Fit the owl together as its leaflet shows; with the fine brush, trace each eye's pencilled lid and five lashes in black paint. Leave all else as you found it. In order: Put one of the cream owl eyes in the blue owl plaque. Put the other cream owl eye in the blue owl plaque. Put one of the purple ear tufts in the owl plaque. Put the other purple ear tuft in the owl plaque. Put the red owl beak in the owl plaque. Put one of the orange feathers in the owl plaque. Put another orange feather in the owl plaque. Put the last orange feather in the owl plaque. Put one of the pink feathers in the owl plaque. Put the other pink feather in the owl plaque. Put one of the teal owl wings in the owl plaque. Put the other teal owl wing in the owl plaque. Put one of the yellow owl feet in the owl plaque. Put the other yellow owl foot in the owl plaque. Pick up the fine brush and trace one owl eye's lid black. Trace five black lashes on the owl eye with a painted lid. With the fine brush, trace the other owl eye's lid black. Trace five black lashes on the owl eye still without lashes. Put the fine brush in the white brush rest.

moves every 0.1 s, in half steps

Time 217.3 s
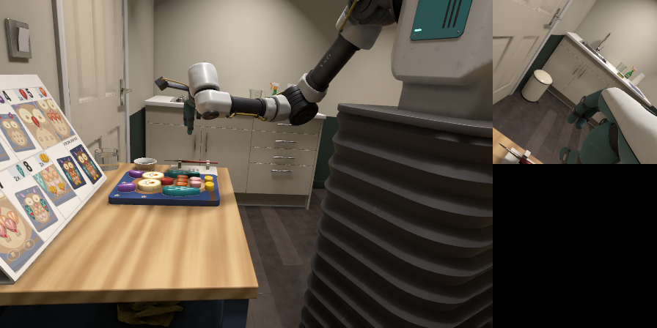C517 R462545482490594533476466591034t515523624i524571625m506571626r490540566l478540559e545520477

hold
hold
hold
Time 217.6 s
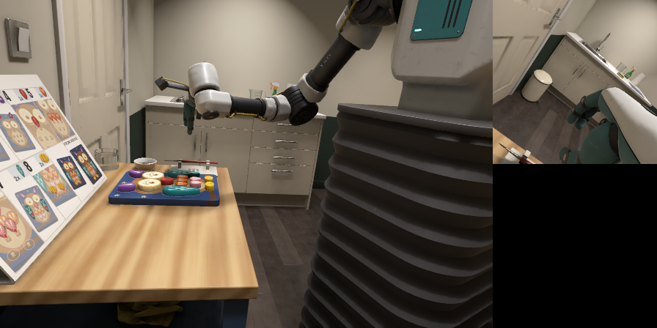C517 R462545482490594533476466591034t515523624i524571625m506571626r490540566l478540559e545520477

done
